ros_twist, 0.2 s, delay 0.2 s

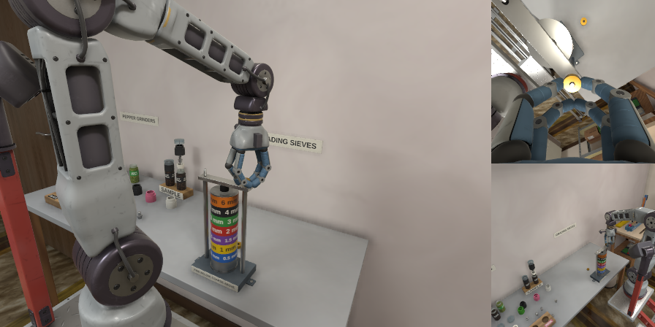R 596 -96 324, -1 0 -100, 80 -59 0, 21, tips 18 -19 147, 18 18 146, -18 8 143, -18 -5 142. Base. Camera 6 -414 599, 83 46 -32, 49 -87 3

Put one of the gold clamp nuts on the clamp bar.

twist: {linear: {x: -0.008, y: 0.035, z: -0.003}, angular: {x: -0.01, y: -0.01, z: -2.16}}
gripper: {position: 0.006}
thumb: {thumb_x: 0.000, thumb_y: 0.000, thumb_z: 0.000}
index: {index_x: 0.000, index_y: 0.000, index_z: 0.000}
middle: {middle_x: 0.000, middle_y: 0.000, middle_z: 0.000}
ring: {ring_x: 0.000, ring_y: 0.000, ring_z: 0.000}
cmd_vel: {linear: {x: 0.000, y: 0.000}, angular: {z: 0.00}}
